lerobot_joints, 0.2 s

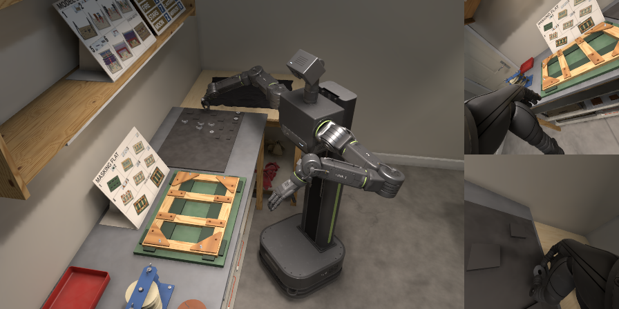R joints 90 105 -115 71 61 -47 70, 237 -792 33, 0 0 -100, 9 -100 0, 10, tips 15 23 91, 15 53 92, 5 37 54, -8 35 49, -18 35 44. L joints 145 93 -129 129 84 -70 23, 421 330 226, 0 0 -100, -96 26 0, 81, tips 13 10 103, 18 -89 104, 3 -90 105, -11 -90 102, -24 -88 86. Torso joints 723. Base. Camera 1053 1167 1243, -36 -71 -60, -88 47 -3
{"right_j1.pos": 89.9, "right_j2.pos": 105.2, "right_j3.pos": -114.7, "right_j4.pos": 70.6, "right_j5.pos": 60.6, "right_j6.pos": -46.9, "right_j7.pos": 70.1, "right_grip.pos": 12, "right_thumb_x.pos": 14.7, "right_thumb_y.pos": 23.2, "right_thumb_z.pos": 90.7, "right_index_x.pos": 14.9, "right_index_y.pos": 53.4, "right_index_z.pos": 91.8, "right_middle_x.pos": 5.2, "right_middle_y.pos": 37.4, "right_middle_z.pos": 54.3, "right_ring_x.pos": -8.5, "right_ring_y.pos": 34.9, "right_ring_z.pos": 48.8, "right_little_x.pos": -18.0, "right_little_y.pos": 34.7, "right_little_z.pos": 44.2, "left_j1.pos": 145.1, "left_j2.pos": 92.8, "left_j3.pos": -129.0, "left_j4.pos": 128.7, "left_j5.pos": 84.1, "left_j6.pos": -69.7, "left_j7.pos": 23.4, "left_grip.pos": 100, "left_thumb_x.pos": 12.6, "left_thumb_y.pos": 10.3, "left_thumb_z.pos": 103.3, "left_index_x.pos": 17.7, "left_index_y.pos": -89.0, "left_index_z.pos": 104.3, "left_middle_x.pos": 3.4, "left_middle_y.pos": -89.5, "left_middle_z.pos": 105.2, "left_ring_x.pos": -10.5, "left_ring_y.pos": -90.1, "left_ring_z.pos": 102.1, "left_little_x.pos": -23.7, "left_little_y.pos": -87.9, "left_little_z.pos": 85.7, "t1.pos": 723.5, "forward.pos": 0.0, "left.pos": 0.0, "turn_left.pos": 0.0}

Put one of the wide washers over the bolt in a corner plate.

{"right_j1.pos": 89.9, "right_j2.pos": 109.8, "right_j3.pos": -103.1, "right_j4.pos": 76.9, "right_j5.pos": 59.0, "right_j6.pos": -56.2, "right_j7.pos": 64.6, "right_grip.pos": 0, "right_thumb_x.pos": 15.2, "right_thumb_y.pos": 27.5, "right_thumb_z.pos": 88.5, "right_index_x.pos": 15.7, "right_index_y.pos": 48.9, "right_index_z.pos": 90.0, "right_middle_x.pos": 5.2, "right_middle_y.pos": 37.6, "right_middle_z.pos": 54.1, "right_ring_x.pos": -8.9, "right_ring_y.pos": 35.3, "right_ring_z.pos": 48.4, "right_little_x.pos": -17.6, "right_little_y.pos": 34.8, "right_little_z.pos": 43.9, "left_j1.pos": 145.1, "left_j2.pos": 92.8, "left_j3.pos": -129.0, "left_j4.pos": 128.7, "left_j5.pos": 84.1, "left_j6.pos": -69.7, "left_j7.pos": 23.4, "left_grip.pos": 100, "left_thumb_x.pos": 12.6, "left_thumb_y.pos": 10.3, "left_thumb_z.pos": 103.3, "left_index_x.pos": 17.7, "left_index_y.pos": -89.0, "left_index_z.pos": 104.3, "left_middle_x.pos": 3.4, "left_middle_y.pos": -89.5, "left_middle_z.pos": 105.2, "left_ring_x.pos": -10.5, "left_ring_y.pos": -90.1, "left_ring_z.pos": 102.1, "left_little_x.pos": -23.7, "left_little_y.pos": -87.9, "left_little_z.pos": 85.7, "t1.pos": 723.5, "forward.pos": -0.1, "left.pos": 0.1, "turn_left.pos": 0.0}
